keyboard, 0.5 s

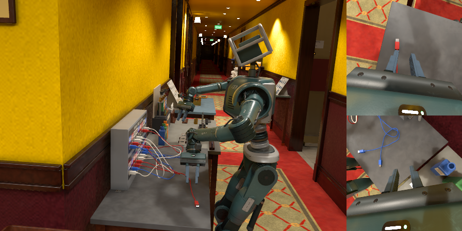R 67 453 2090, -33 82 -46, -82 0 58, 29. L 102 555 1310, -4 82 -57, -100 0 7, 29. Base. Camera 645, 1 20 98, 100 -4 0

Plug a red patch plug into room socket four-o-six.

L> d16 f14 s14 q7
